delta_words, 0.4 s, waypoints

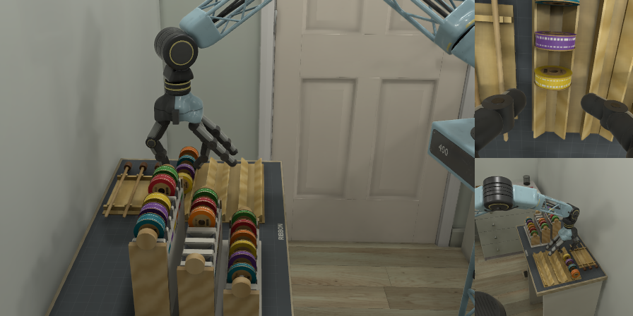R -135 628 1258, 0 100 0, 100 0 -3, 57, tips 0 -41 176, 30 124 157, 0 39 178, -30 125 157. Base. Camera 727, 0 44 90, 100 0 0

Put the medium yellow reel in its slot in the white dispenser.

R down 39 away 5 tipaway 0 open 1t500500500i500500500m500500500r500500500 B500500500
